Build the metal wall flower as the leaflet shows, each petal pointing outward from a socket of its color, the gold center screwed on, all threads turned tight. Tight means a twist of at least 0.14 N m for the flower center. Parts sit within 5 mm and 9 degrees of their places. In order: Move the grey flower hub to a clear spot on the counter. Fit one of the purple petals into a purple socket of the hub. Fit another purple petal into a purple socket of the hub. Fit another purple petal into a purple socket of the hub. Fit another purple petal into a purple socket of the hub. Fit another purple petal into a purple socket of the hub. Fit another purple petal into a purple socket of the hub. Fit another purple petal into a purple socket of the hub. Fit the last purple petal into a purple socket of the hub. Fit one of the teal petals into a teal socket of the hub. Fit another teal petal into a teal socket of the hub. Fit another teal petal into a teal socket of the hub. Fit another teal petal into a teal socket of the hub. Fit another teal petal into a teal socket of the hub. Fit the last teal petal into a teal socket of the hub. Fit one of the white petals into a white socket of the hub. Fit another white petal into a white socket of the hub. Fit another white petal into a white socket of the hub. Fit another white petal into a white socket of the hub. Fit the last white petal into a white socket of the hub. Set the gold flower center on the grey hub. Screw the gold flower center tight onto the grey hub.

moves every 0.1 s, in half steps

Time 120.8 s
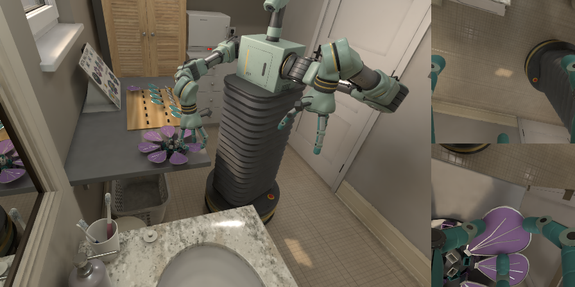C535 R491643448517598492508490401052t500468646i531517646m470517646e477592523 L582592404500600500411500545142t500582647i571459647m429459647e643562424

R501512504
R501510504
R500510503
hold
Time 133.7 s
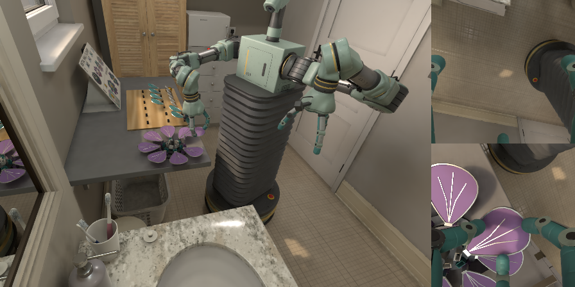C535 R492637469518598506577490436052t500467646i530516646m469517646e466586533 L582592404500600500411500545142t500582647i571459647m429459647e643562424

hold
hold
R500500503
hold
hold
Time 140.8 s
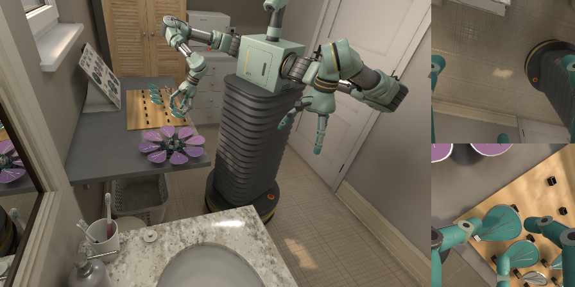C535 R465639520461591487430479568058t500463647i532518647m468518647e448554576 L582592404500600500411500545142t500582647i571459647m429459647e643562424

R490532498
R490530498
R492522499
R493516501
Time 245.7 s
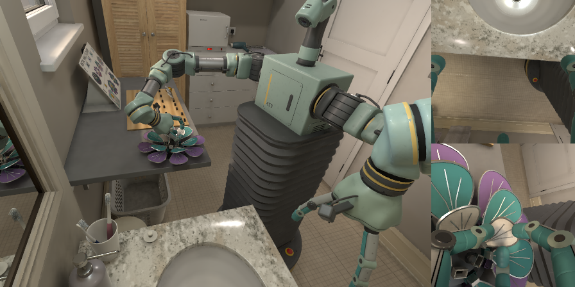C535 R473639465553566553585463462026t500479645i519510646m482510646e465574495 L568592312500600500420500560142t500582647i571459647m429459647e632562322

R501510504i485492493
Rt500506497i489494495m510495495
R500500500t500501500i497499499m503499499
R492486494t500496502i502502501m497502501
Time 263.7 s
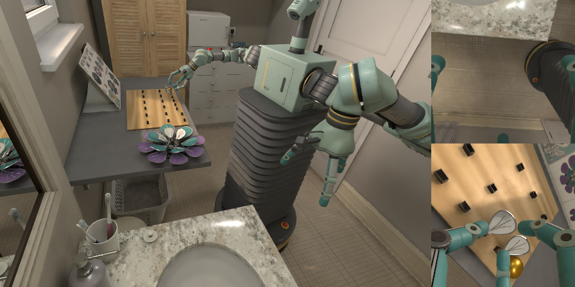C535 R447639593434572478439465571041t500472647i525515647m476514647e550594636 L572592356500600500420500560142t500582647i571459647m429459647e635562365

hold
hold
hold
hold
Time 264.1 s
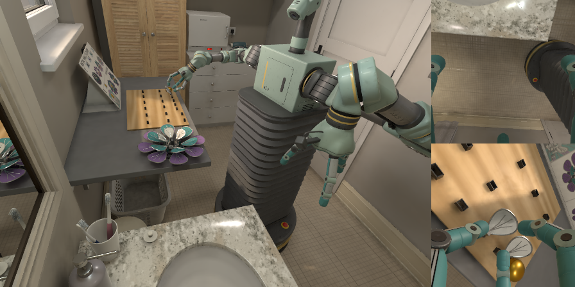C535 R446640593434572478439465571041t500472647i525515647m476514647e549595636 L572592356500600500420500560142t500582647i571459647m429459647e635562365

hold
hold
hold
R502498499
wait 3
R490508495
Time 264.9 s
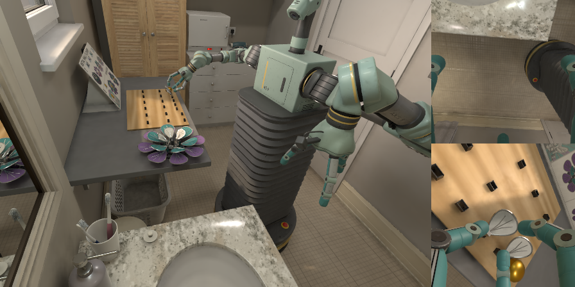C535 R446640593434572479439465571041t500472647i525515647m476514647e549595636 L572592356500600500420500560142t500582647i571459647m429459647e635562365

R481518493
R474524491
R477522491e474508494
R482516494
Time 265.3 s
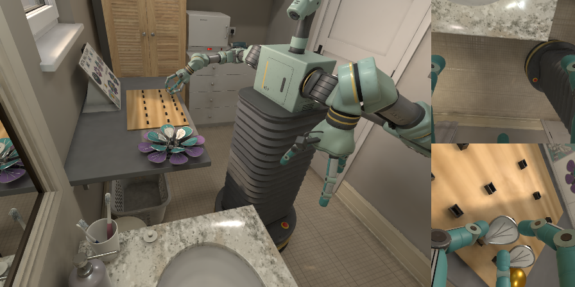C535 R442644592434572478439465571041t500472647i525515647m476514647e545595635 L572592356500600500420500560142t500582647i571459647m429459647e635562365

R489512496
hold
hold
hold
Rt500504500i497498500m503498500
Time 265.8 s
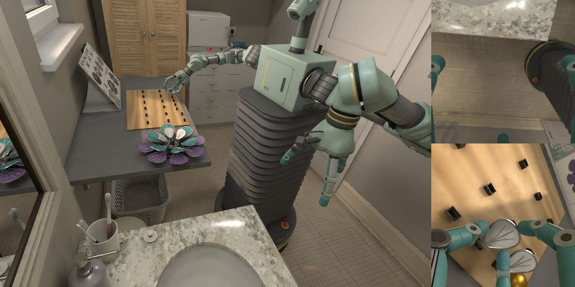C535 R441646591434572479439465571041t500472647i525514647m476514647e543596635 L572592356500600500420500560142t500582647i571459647m429459647e635562365

Rt500505500i496497500m504497500
Rt500505500m504497500
Rt500500499i496498500m500499500
Rt500503499i497498499m504498499
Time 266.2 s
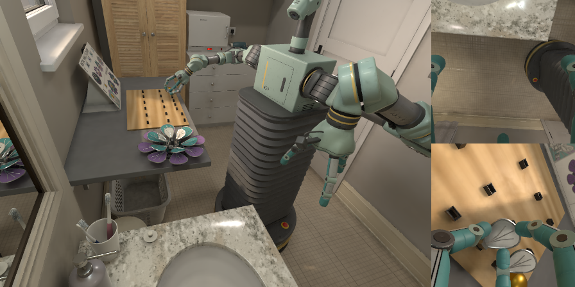C535 R441645591434572479439465571035t500475647i522512647m478513647e543596635 L572592356500600500420500560142t500582647i571459647m429459647e635562365

Rt500507498i493496497m508495497
hold
Rm507496497
Rt500504499i494497498m507496498
Rt500504498i492497497m508496497
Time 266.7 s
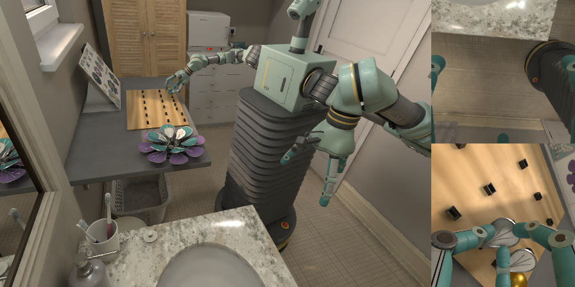C535 R441645591434572479439465571026t500481645i519510646m481511646e543596635 L572592356500600500420500560142t500582647i571459647m429459647e635562365

Rt500505498i491496496m509495496
Rt500506498i490495496
Rt500506497i489494495m511494494
R500500500498500501500t500507497i488494495m512493494
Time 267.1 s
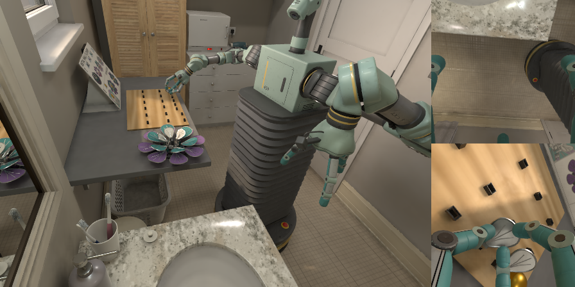C535 R441645591434572479439465571026t500481645i519510646m481511646e543596635 L572592356500600500420500560142t500582647i571459647m429459647e635562365

R504498502497500508500t500508496i487493494m513493493
R507496502495500512500t500509496i486493493m514492493
R507492502495500512500t500510495i485492492m515491492
R504484502
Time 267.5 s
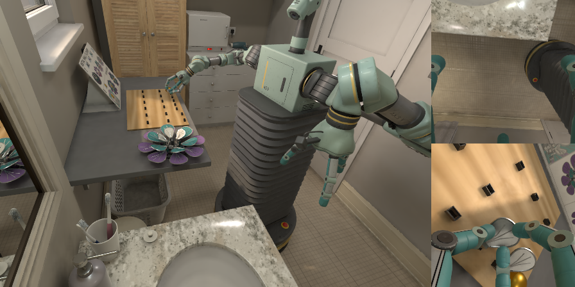C535 R442645591430568477441463572026t500480645i519510646m481511646e546598634 L572592356500600500420500560142t500582647i571459647m429459647e635562365

R503476500
R503466500
R503452500
R502434499e500482506
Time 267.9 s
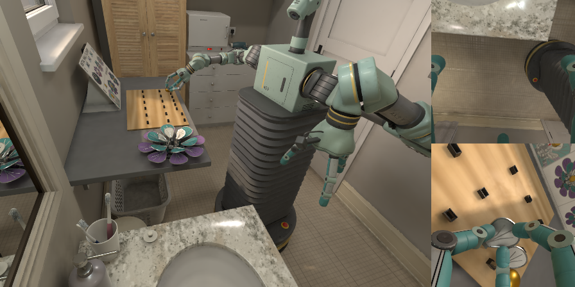C535 R442640591429567477441463572026t500480645i519510646m481511646e547597635 L572592356500600500420500560142t500582647i571459647m429459647e635562365

R502412496500498500500t500506498i490495496m510495496e494476505
R501398480502496499500e484470506
R497404439503490497500e449458499
R490424390506482495500m510495495e414448492
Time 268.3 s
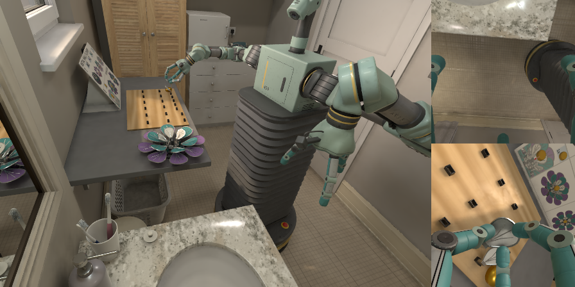C535 R442626587431568475439463570026t500480646i519510646m481510646e545593636 L572592356500600500420500560142t500582647i571459647m429459647e635562365

R474452345506472492500e371436476
R462472319508464491500e341424457
R455488304506460489500
R454494300505456490500
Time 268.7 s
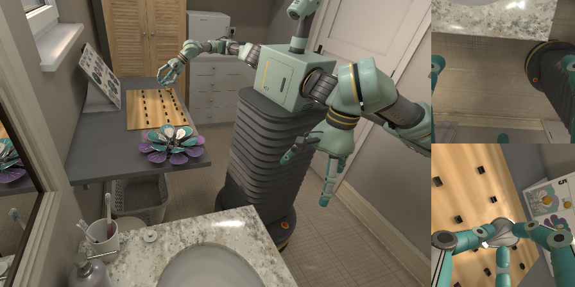C535 R435621559440572466426464556026t500480646i519510646m481510646e523582631 L572592356500600500420500560142t500582647i571459647m429459647e635562365

R459496300503456492500t500508496i488495494m512494494
R467496303503454495500t500509496i487494493m513493493
R480496306502454496500t500510495i485493492m515492492e364420380
R494496312499454496500e381438378
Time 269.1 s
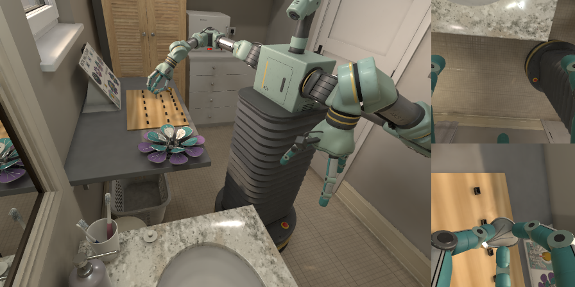C535 R430621528452575454413466536026t500480646i519510646m481510646e499568616 L572592356500600500420500560142t500582647i571459647m429459647e635562365

R513496319497454497500e401448382
R531496328496454498500
R552498334494454502500
R570498339493454504500
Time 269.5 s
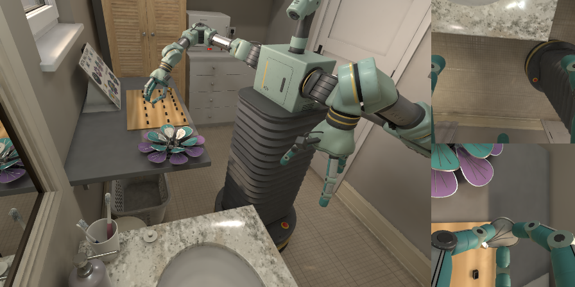C535 R435621500465574443407467514026t500480645i519510646m481510646e485561598 L572592356500600500420500560142t500582647i571459647m429459647e635562365

R586498346490456504500t500508497i488494494m513493494
R599498351490456504500t500507497i489495495m511494495e453496406
R607498355488456505500t500506497i490495495m510495495e457500408
R611498356487458506500e459506401
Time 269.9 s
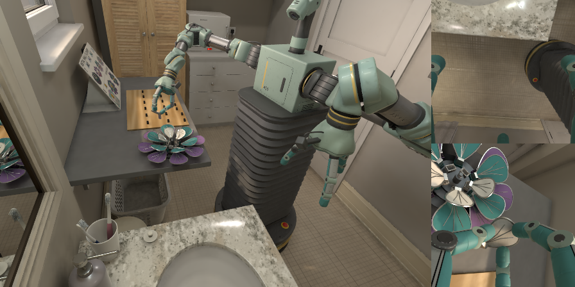C535 R449621476478570432407465494026t500480645i519510646m481510646e477560584 L572592356500600500420500560142t500582647i571459647m429459647e636562365

R607500360487464506500e461516394
R595508368488472505500e465520393
R572526390e471536399
R549546416496490501500
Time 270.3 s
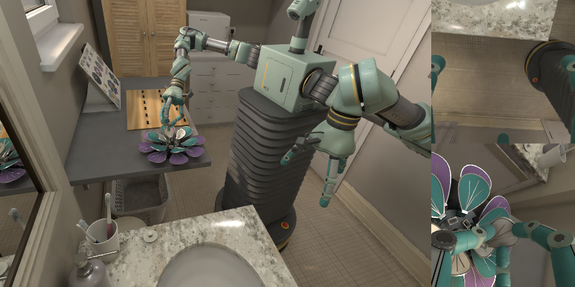C535 R463623456487567427409462482026t500480645i519510646m481510646e471563568 L572592355500600500420500560142t500582647i571459647m429459647e636562365

R528556450t500507497i489495495m511494495
R513556475i490496495m510495495
R505542493
hold
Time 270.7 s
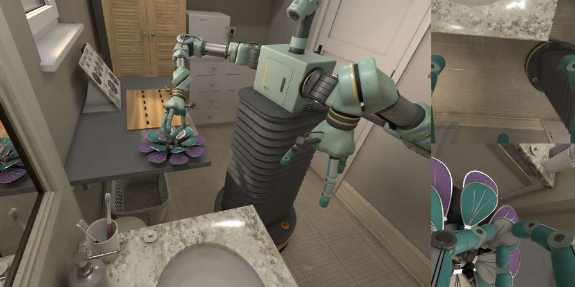C535 R465632451488566426409462481026t500480645i519510646m481510646e469570561 L572592356500600500420500560142t500582647i571459647m429459647e636562365

hold
hold
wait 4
R502498506
hold
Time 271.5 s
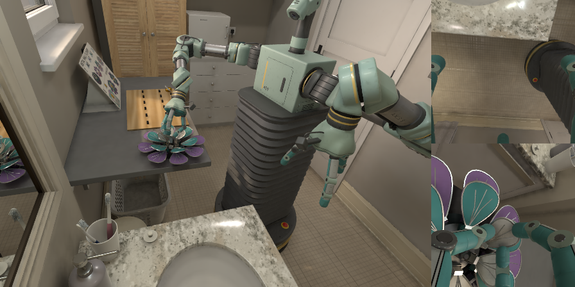C535 R465632451488566426409462481026t500480645i519510646m481510646e469571561 L572592355500600500420500560142t500582647i571459647m429459647e636562365

R502498506
hold
hold
R500506503
R497514503497500500500
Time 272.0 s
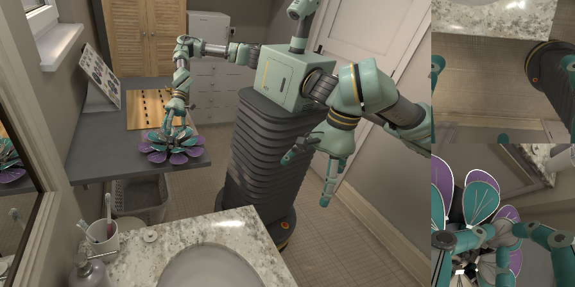C535 R466633451488566426409462481026t500480645i519510646m481510646e469571562 L572592355500600500420500560142t500582647i571459647m429459647e636562365

R497520503
R497520503
R500516503
R501514502
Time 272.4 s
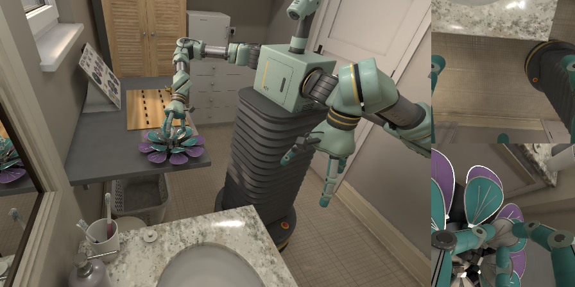C535 R465636451488565425409462481026t500480645i519510646m481510646e469575562 L572592356500600500420500560142t500582647i571459647m429459647e636562365

R501510502
R503510503
hold
hold
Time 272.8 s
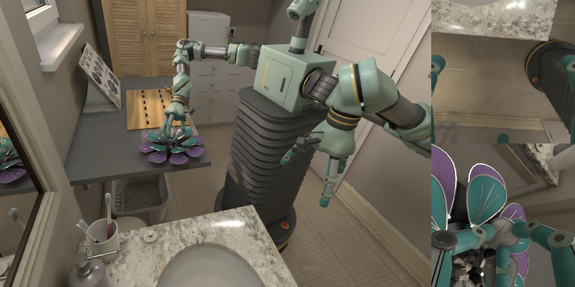C535 R465638451488565425409462481026t500480645i519510646m481510646e469576562 L572592355500600500420500560142t500582647i571459647m429459647e636562365

hold
R500504503
R500510503
R501512502
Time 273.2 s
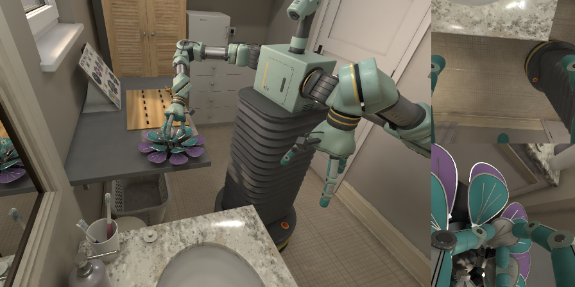C535 R465639451488565425409462481026t500480645i519510646m481510646e469577562 L572592355500600500420500560142t500582647i571459647m429459647e636562365

R501510502t500506498
Rt500504499i493497497m507497497
R501500504t500499500i499500499m502500499
R502488517t500495501i502503501m498502501
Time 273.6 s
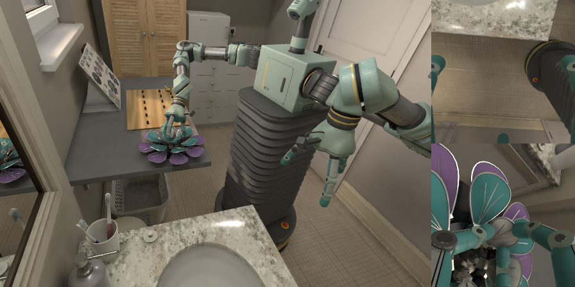C535 R465640451488565425409462481026t500479646i519510645m482510646e469578561 L572592356500600500420500560142t500582647i571459647m429459647e636562365

R503472531t500495501i503503501m497502501
R503448550t500496501m496502501
R504430565502500499500
R495430595503506497500
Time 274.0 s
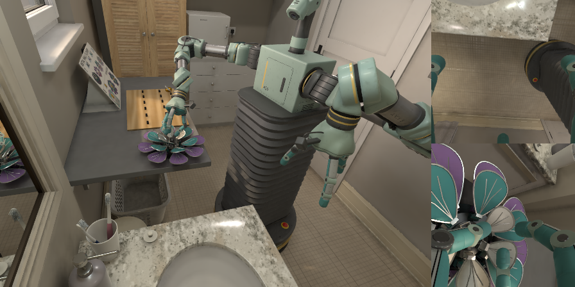C535 R465633458488566426409462482034t500475647i522513646m478512647e470573568 L572592356500600500420500560142t500582647i571459647m429459647e635562365

R488442624505512496500t500497500i503502500m497502500e536440609
R483464652508522493500
R481480670512530492500
R480492679513536491500t500499500
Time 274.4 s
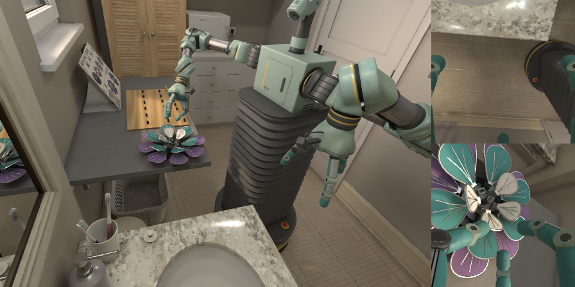C535 R462627481481569430407465491040t500472647i524514646m476514647e477566587 L572592356500600500420500560142t500582647i571459647m429459647e636562365

R480496681513540491500
R478498683512542492500
R478498683512544492500
R477498681510544496500
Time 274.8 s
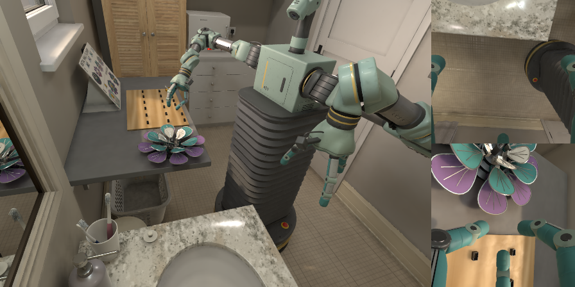C535 R458627510470574440405469510041t500472647i525514646m476514647e492568609 L572592356500600500420500560142t500582647i571459647m429459647e635562365

R477498681510546496500
R477500681507546499500
R478500683504546499500
R478500683503546500500e634562572
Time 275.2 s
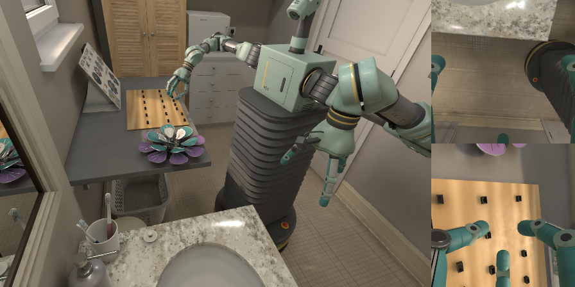C535 R454627538457576452410469532041t500472647i525514646m476514647e512575626 L572592356500600500420500560142t500582647i571459647m429459647e635562365

R478498683503546503500
R477500681501546504500
R477500681501546504500e615548535
R478500683500546506500e607540526
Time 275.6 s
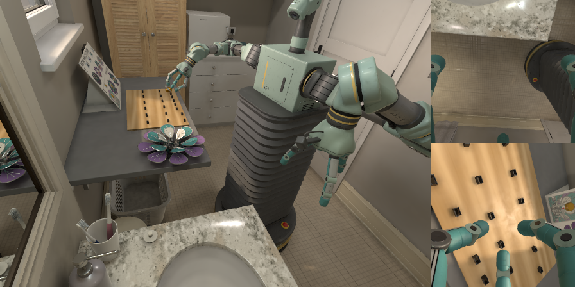C535 R450627567445576464421468552041t500472647i525514646m476514647e532584634 L572592356500600500420500560142t500582647i571459647m429459647e635562365

R477500681497544508500e597538517
R479510677497540508500e587532512
R479522669497534508500e572530507
R481542643498524507500e549526502
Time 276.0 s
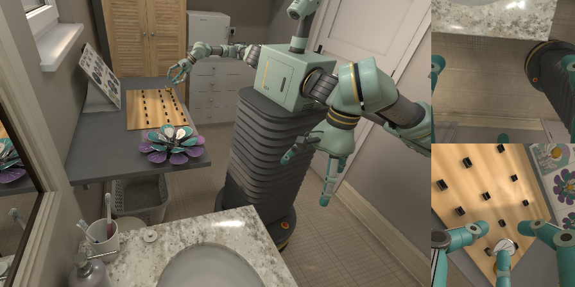C535 R446629594436573475435466568041t500472647i525514646m476514647e547590637 L572592356500600500420500560142t500582647i571459647m429459647e635562365

R480560615e527528498
R476566573500508503500e502520496
R473560542e485516495
R478540517
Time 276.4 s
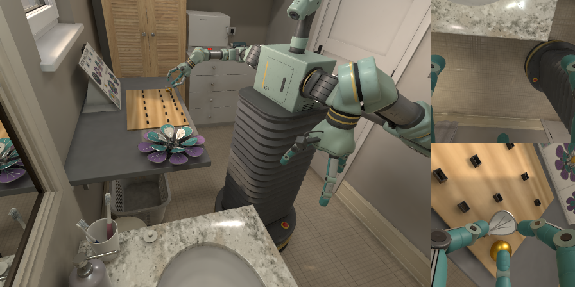C535 R442639606434571478439466571041t500472647i525514646m476514647e550593636 L572592356500600500420500560142t500582647i571459647m429459647e635562365

hold
hold
hold
hold
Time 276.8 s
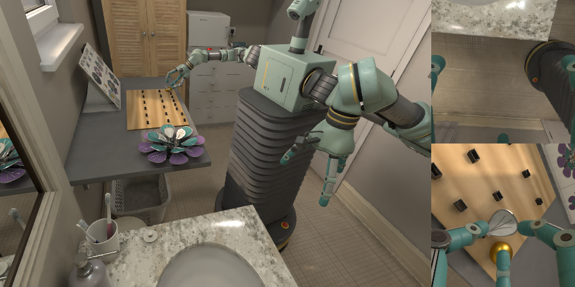C535 R441641606434571478439465571041t500472647i525514646m476514647e548594636 L572592356500600500420500560142t500582647i571459647m429459647e635562365

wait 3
R502498499
R503498497
hold
hold
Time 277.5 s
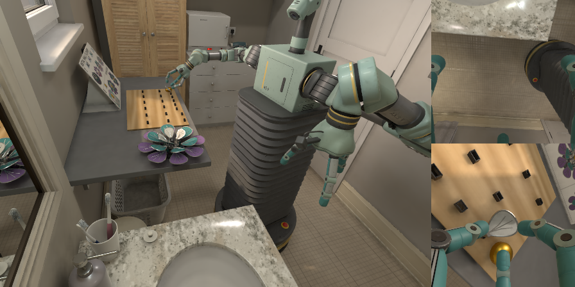C535 R441641606434571478439465571041t500472647i525514646m476514647e548594636 L572592356500600500420500560142t500582647i571459647m429459647e635562365

hold
hold
R492506497
R483514493
R478518493
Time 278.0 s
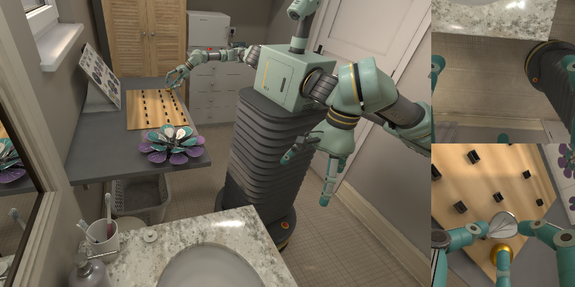C535 R440642606434571478439465571041t500472647i525514646m476514647e547594636 L572592356500600500420500560142t500582647i571459647m429459647e635562365

R481518493
R485514495
R489510496
R493506498
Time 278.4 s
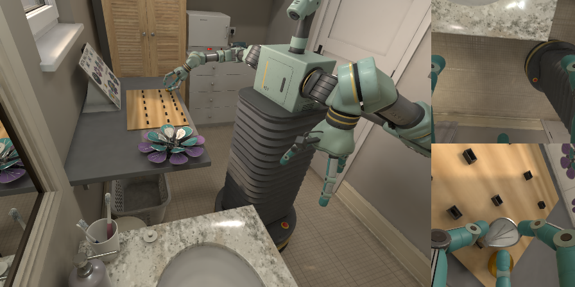C535 R437645604434571478439465571041t500472647i525514646m476514647e544594635 L572592356500600500420500560142t500582647i571459647m429459647e635562365

hold
hold
Rt500505500i497498500m504498500
Ri496498500m504497500
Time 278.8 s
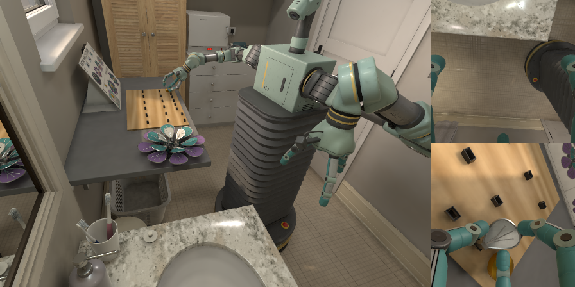C535 R437646604434571478439465571040t500473647i524514646m476514647e543594635 L572592356500600500420500560142t500582647i571459647m429459647e635562365

Rt500505500i496498500m504497500
Rt500500499i496497500m500500499
Rt500504498i496498498m505497498
Rt500507497i493496497m508495496
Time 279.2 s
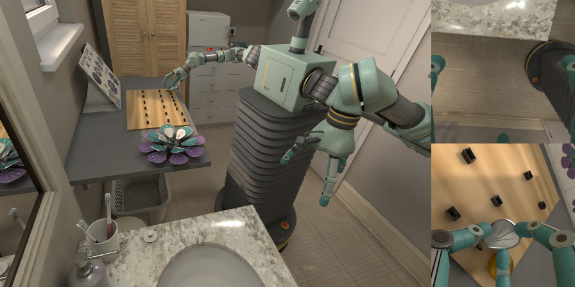C535 R437645604434571478439465571032t500476646i521512646m479512646e543594635 L572592356500600500420500560142t500582647i571459647m429459647e635562365

Ri494497497
Ri495497498
Rt500503499i495497498m506497498
Rt500504499i494497497m507496497
Ri492496497m509495497
Rt500505498i491495496m510495496
Rt500506498i490495496m511494496
Rt500507497i489494495m512493495
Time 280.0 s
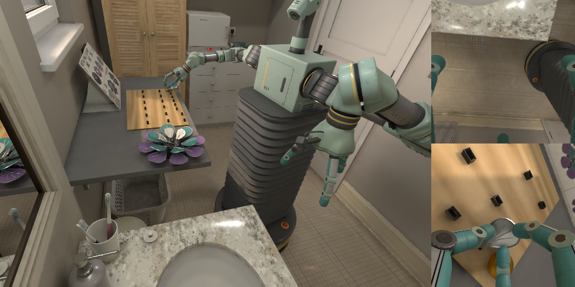C535 R437645604434571478439465571026t500480645i519510645m481511645e543594635 L572592356500600500420500560142t500582647i571459647m429459647e635562365

R504498502498500507500t500508497i488494494m513493494
R507496502498500513500t500509496i487493493m514492493
R507492502496500514500
R506484500e517516498
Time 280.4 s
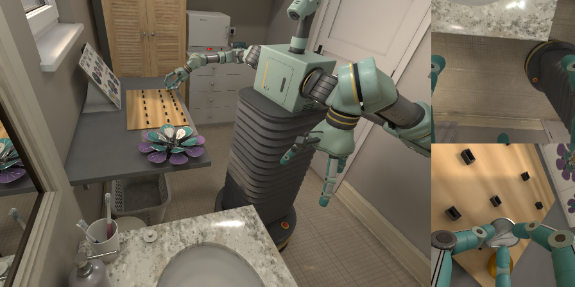C535 R437645605430568477441463572026t500480645i519510645m481511646e546595635 L572592356500600500420500560142t500582647i571459647m429459647e635562365

R503476500t500505498i491496496m509495496e507506499
R502466499e500498500
R500450500e500488503
R502432499e498482504
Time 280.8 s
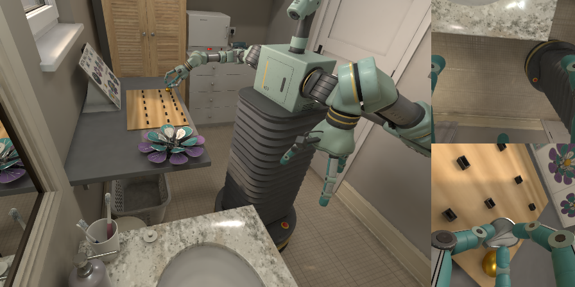C535 R437640604429567477441463572026t500480645i519510645m481511646e547596635 L572592356500600500420500560142t500582647i571459647m429459647e635562365

R503410495497502497500e494474505
R503396479491506492500
R499402438477520480500
R494424392461536465500
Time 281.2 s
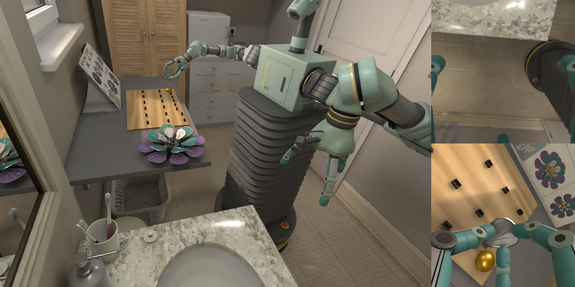C535 R437625600432569476443471577026t500480645i519510645m481511646e545591636 L572592356500600500420500560142t500582647i571459647m429459647e635562365

R485452360448554449500
R476474349442566439500t500506497m510494495
R470486349442574433500t500508497i489494495m512494495
R467492352444580432500t500509496i487493494m513493493
